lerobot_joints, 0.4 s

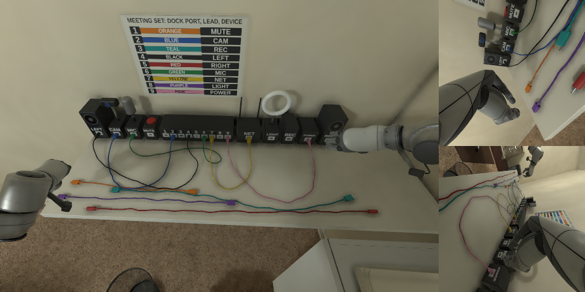R joints 37 97 -56 128 95 -16 -67, 562 -375 170, 64 -3 -77, 5 100 0, 8, tips 16 33 134, 17 68 135, 7 47 80, -11 43 71. L joints 47 95 -99 128 -3 -66 77, 473 538 83, 4 64 -77, -100 7 0, 4, tips 16 -36 135, 17 -65 136, 7 -47 80, -11 -44 71. Torso joints 884. Base. Head 0 47. Camera 133 0 632, 68 0 -73, 0 -100 0
{"right_j1.pos": 36.5, "right_j2.pos": 97.4, "right_j3.pos": -56.1, "right_j4.pos": 127.8, "right_j5.pos": 94.9, "right_j6.pos": -15.8, "right_j7.pos": -66.9, "right_grip.pos": 8, "right_thumb_x.pos": 15.7, "right_thumb_y.pos": 33.1, "right_thumb_z.pos": 134.1, "right_index_x.pos": 16.8, "right_index_y.pos": 67.8, "right_index_z.pos": 135.3, "right_middle_x.pos": 6.8, "right_middle_y.pos": 47.3, "right_middle_z.pos": 79.8, "right_ring_x.pos": -11.1, "right_ring_y.pos": 43.4, "right_ring_z.pos": 71.1, "left_j1.pos": 46.8, "left_j2.pos": 94.9, "left_j3.pos": -98.6, "left_j4.pos": 128.3, "left_j5.pos": -2.6, "left_j6.pos": -66.1, "left_j7.pos": 76.8, "left_grip.pos": 4, "left_thumb_x.pos": 16.0, "left_thumb_y.pos": -35.5, "left_thumb_z.pos": 134.5, "left_index_x.pos": 16.7, "left_index_y.pos": -65.4, "left_index_z.pos": 135.6, "left_middle_x.pos": 7.1, "left_middle_y.pos": -46.5, "left_middle_z.pos": 79.7, "left_ring_x.pos": -10.6, "left_ring_y.pos": -43.7, "left_ring_z.pos": 70.9, "t1.pos": 883.9, "forward.pos": 0.0, "left.pos": 0.0, "turn_left.pos": 0.0, "pan.pos": -0.1, "tilt.pos": 46.9}

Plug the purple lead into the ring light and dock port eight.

{"right_j1.pos": 36.2, "right_j2.pos": 98.4, "right_j3.pos": -56.0, "right_j4.pos": 128.7, "right_j5.pos": 95.3, "right_j6.pos": -15.4, "right_j7.pos": -66.9, "right_grip.pos": 8, "right_thumb_x.pos": 15.9, "right_thumb_y.pos": 33.3, "right_thumb_z.pos": 134.2, "right_index_x.pos": 16.7, "right_index_y.pos": 68.0, "right_index_z.pos": 135.3, "right_middle_x.pos": 6.6, "right_middle_y.pos": 47.4, "right_middle_z.pos": 79.5, "right_ring_x.pos": -11.1, "right_ring_y.pos": 43.7, "right_ring_z.pos": 70.4, "left_j1.pos": 43.7, "left_j2.pos": 91.5, "left_j3.pos": -99.1, "left_j4.pos": 124.0, "left_j5.pos": -5.6, "left_j6.pos": -66.1, "left_j7.pos": 80.0, "left_grip.pos": 4, "left_thumb_x.pos": 16.3, "left_thumb_y.pos": -35.5, "left_thumb_z.pos": 134.6, "left_index_x.pos": 16.5, "left_index_y.pos": -65.3, "left_index_z.pos": 135.6, "left_middle_x.pos": 6.3, "left_middle_y.pos": -46.6, "left_middle_z.pos": 78.9, "left_ring_x.pos": -10.6, "left_ring_y.pos": -43.9, "left_ring_z.pos": 70.8, "t1.pos": 884.1, "forward.pos": 0.2, "left.pos": 0.0, "turn_left.pos": 0.0, "pan.pos": -0.1, "tilt.pos": 46.9}
